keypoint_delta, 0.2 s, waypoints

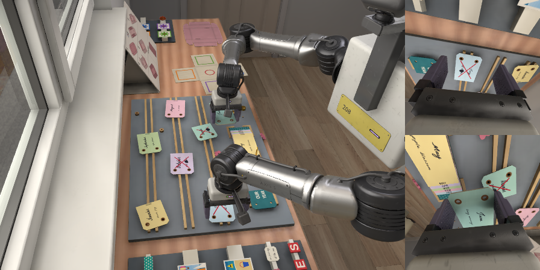R 103 794 992, -1 100 0, -99 -1 -17, 75. L 84 780 583, 0 100 0, -99 0 -13, 88. Base. Camera 894, 2 66 75, 100 -3 0

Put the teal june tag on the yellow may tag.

R557501419496500502507501500 L500500500 B500500500
